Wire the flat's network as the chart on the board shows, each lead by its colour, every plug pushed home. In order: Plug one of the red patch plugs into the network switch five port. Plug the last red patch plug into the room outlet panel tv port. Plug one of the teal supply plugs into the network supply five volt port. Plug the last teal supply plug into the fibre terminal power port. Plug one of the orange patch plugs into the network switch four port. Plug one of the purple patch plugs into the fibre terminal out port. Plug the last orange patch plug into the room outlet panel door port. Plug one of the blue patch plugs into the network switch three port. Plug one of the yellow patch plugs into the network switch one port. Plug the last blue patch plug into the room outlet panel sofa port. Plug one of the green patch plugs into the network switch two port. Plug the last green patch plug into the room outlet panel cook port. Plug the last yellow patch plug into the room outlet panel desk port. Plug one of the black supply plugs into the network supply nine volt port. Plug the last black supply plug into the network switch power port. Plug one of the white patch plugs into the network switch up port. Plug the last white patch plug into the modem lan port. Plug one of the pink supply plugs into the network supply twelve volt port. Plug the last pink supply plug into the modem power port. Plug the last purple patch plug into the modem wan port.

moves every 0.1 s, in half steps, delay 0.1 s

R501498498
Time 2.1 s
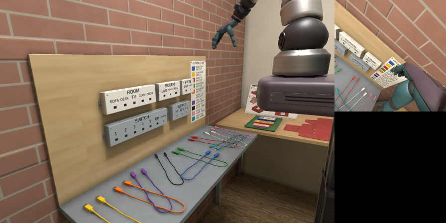C513 R579477534500600500417500556096t515488623i521606624m504606625r487607622l472604602e606405436

B495500497
B482499490
B466499483
R512496491 B456499478
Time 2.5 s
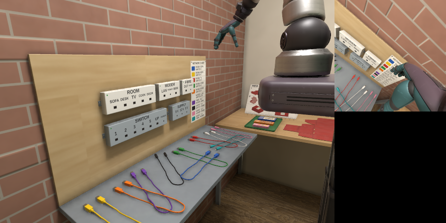C513 R587477532501600499418501558096t515488623i521606624m504606625r487607622l472604602e613404433

B458500479
B470500485
B487500493
hold
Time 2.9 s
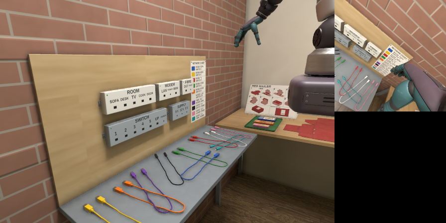C513 R608476524500600500421500562096t515488623i521606624m504606625r487607622l472604602e626405425

hold
hold
hold
hold
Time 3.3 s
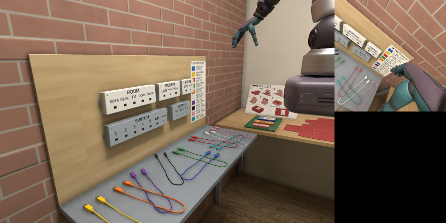C513 R605477526500600500421500561096t515488623i521606624m504606625r487607622l472604602e625405426

hold
hold
hold
hold
Ri499500500m500491500r500498500
